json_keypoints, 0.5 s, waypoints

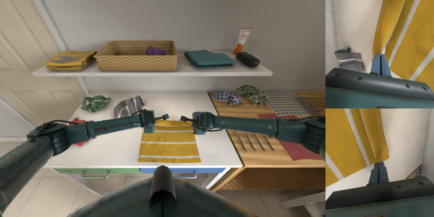R 544 -182 873, 58 0 -82, 82 1 58, 2. L 549 67 878, 58 0 -82, -82 -2 -58, 3. Base. Head 0 43. Camera 112 0 1404, 73 0 -68, 0 -100 0
{"right": {"points": [474.6, -181.6, 970.8, 535.0, -182.1, 866.5, 553.3, -182.0, 879.5]}, "left": {"points": [479.3, 66.6, 975.7, 539.5, 66.9, 871.3, 557.8, 67.3, 884.3]}, "base": [0.0, 0.0, 0.000], "head": [0.000, 0.750]}

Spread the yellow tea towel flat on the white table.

{"right": {"points": [462.6, -181.7, 956.6, 523.4, -182.1, 852.7, 540.7, -182.0, 865.0]}, "left": {"points": [466.4, 66.7, 960.9, 527.7, 66.9, 857.2, 544.0, 67.3, 868.8]}, "base": [0.1, 0.2, 0.000], "head": [0.002, 0.748]}
